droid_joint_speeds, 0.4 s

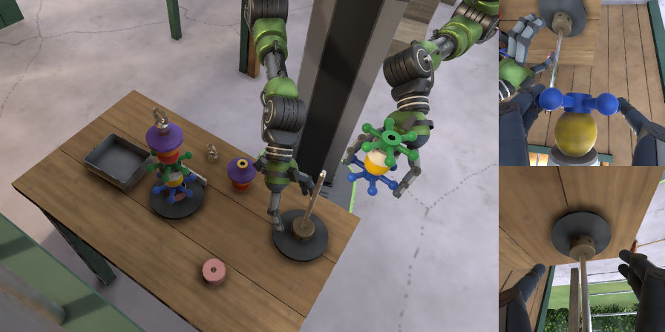R joints -22 -9 99 -14 -44 -120, 486 -24 108, 17 45 -87, -93 36 0, 108, tips 0 -63 145, 12 62 147, -12 62 147. L joints -30 -28 129 -53 -61 -53, 451 112 268, 75 -34 -56, 41 91 0, 100, tips 0 58 146, 12 -60 147, -12 -57 147. Torso joints 756. Base. Camera 945 -41 880, -57 -13 -81, -29 96 5

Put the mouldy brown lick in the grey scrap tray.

[-0.10, 0.14, -0.43, -0.20, 0.24, 0.27, 0.34, 0.000, 0.033, 0.000, 0.000, -0.031, 0.000, 0.000, -0.028, 0.000, 0.00, 0.00, 0.00, 0.00, 0.00, 0.00, 0.32, 0.000, 0.000, 0.000, 0.000, 0.000, 0.000, 0.000, 0.000, 0.000, 0.000, 0.000, 0.000, 0.000]
